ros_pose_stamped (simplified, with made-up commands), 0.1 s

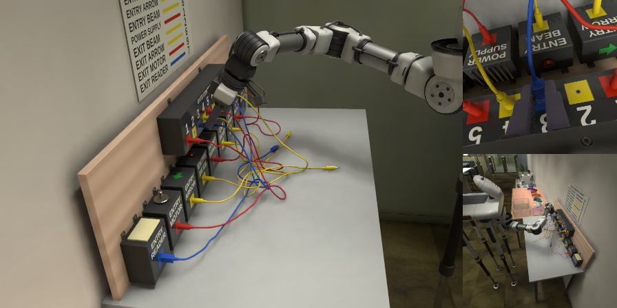R 830 89 210, 53 0 -85, 0 100 0, 13. Base. Camera 515 1052 643, 24 -85 -47, -97 -23 -8
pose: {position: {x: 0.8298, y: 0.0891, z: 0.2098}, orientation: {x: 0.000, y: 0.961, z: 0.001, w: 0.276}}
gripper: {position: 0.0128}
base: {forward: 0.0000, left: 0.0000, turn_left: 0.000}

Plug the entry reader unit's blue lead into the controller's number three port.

pose: {position: {x: 0.8352, y: 0.0890, z: 0.2098}, orientation: {x: -0.001, y: 0.961, z: 0.001, w: 0.276}}
gripper: {position: 0.0002}
base: {forward: -0.0001, left: 0.0000, turn_left: 0.000}
